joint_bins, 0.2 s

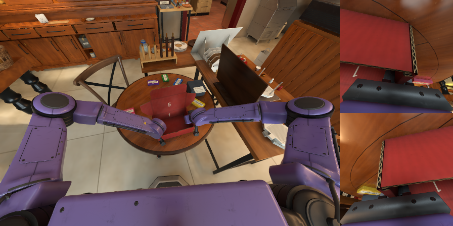R joints 94 46 56 115 -121 -58 94, 512 -151 22, 50 10 -86, -22 97 -1, 14. L joints 96 20 56 113 -106 -85 145, 467 65 24, 51 11 -85, -22 97 0, 13. Torso joints 719. Base. Head -4 55. Camera 120 -4 658, 57 -4 -82, -7 -100 0

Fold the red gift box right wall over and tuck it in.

129 129 128 129 128 130 126 35 128 128 128 128 128 128 128 11 128 128 128 128 128 128
